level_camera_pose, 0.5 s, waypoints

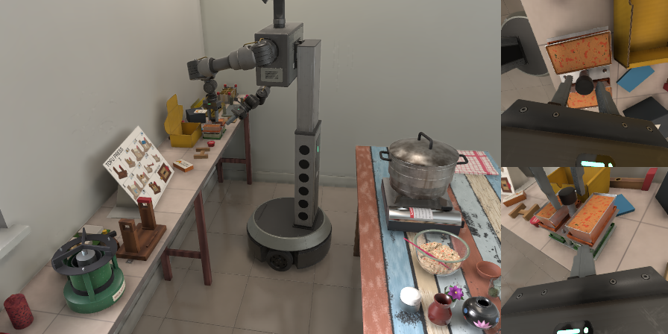R -186 941 2407, -76 50 -41, -48 0 88, 0. L -270 890 2350, 0 100 0, -83 0 55, 44. Base. Camera 1794, -2 46 89, 100 4 0
R454735852424550459452500588000 L433722837500600500417500555044 B500500500

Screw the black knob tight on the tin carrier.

R454735852424550459452500588001 L433723837500600500415500448044
